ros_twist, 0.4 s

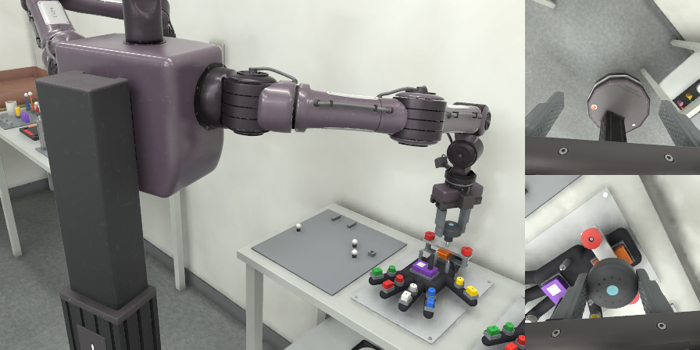R 485 -553 124, 0 0 -100, 73 -68 0, 53. L 424 286 315, 0 0 -100, 39 -92 0, 110. Base. Camera -679 -684 747, 79 45 -41, 50 -87 1

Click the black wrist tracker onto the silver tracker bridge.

right_twist: {linear: {x: 0.001, y: 0.000, z: -0.027}, angular: {x: 0.00, y: 0.00, z: 0.00}}
right_gripper: {position: 0.043}
left_twist: {linear: {x: 0.000, y: 0.000, z: 0.000}, angular: {x: 0.00, y: 0.00, z: 0.00}}
left_gripper: {position: 0.110}
cmd_vel: {linear: {x: 0.000, y: 0.000}, angular: {z: 0.000}}
